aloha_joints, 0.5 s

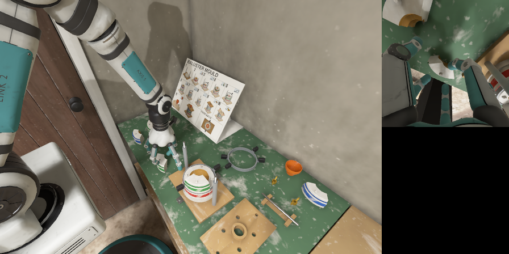R joints -10 31 124 5 31 130, 448 84 64, -10 3 -99, -56 -83 4, 134, tips 0 -80 146, 21 -7 146, 60 83 140, -25 35 147, -41 -13 147. Torso joints 733. Base. Camera 207 -376 645, 50 56 -66, 71 -70 -6
[-0.181, 0.533, 2.171, 0.093, 0.537, 2.268, 0.85, 0.000, -0.080, 0.146, 0.021, -0.007, 0.146, 0.060, 0.083, 0.140, -0.025, 0.035, 0.147, -0.041, -0.013, 0.147, 0.733, 0.000, 0.000, 0.000]

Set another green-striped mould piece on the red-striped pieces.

[-0.198, 0.616, 2.188, 0.117, 0.435, 2.258, 0.85, 0.000, -0.080, 0.147, 0.021, -0.007, 0.147, 0.060, 0.083, 0.140, -0.025, 0.035, 0.146, -0.040, -0.013, 0.147, 0.733, 0.000, 0.000, 0.000]
